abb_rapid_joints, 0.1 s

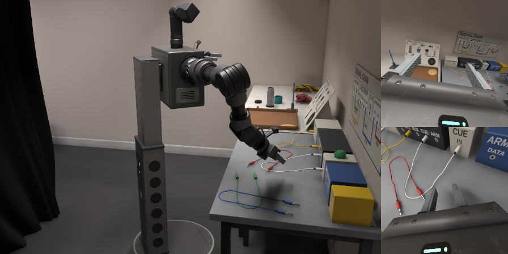R joints 19 99 -88 124 29 -16 -108, 351 -514 925, 74 12 -66, 16 -99 1, 37. L joints -30 65 58 144 -36 2 -87, 421 353 1272, 81 -59 -7, -59 -81 -7, 110. Torso joints 805. Base. Camera -487 -1811 1551, 30 91 -30, 95 -32 -2
T_ROB_R: MoveAbsJ [18.7,98.9,-88.0,124.2,28.6,-15.9,-108.0], vmax, fine, tool0;
T_ROB_R: g_MoveTo 36.6;
T_ROB_L: MoveAbsJ [-29.7,65.1,58.1,144.1,-36.4,2.2,-87.4], vmax, fine, tool0;
T_ROB_L: g_MoveTo 110.0;
Set_torso [804.9];
Set_base [0.0,0.0,0.0];

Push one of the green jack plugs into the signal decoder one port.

T_ROB_R: MoveAbsJ [19.6,101.8,-94.2,122.3,30.0,-3.0,-114.2], vmax, fine, tool0;
T_ROB_L: MoveAbsJ [-29.7,65.2,58.1,144.1,-36.4,2.2,-87.4], vmax, fine, tool0;
